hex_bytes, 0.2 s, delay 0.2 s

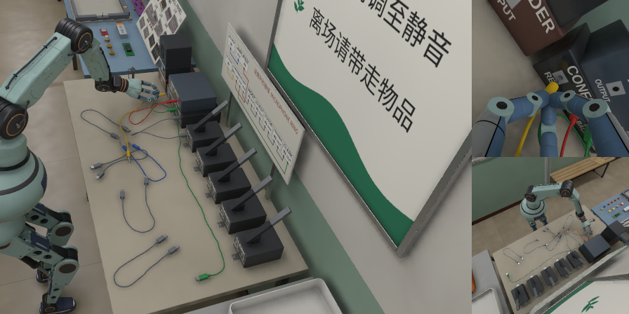R -195 1315 1757, 85 41 33, 51 -45 -74, 0, tips 0 -9 146, 5 3 145, -9 3 145. Base. Camera 1358, 9 69 72, 99 -13 0

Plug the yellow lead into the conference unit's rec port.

800800800800800800C668007E58058008008007EF805808800800800
